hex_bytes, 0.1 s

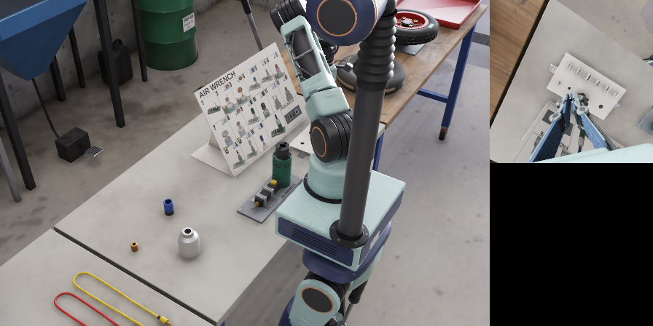R 248 1113 1666, 0 100 0, 20 0 -98, 6. Base. Camera 2029, -1 63 78, 100 1 0

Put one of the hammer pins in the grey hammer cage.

78789B75E800800800FFF800800800
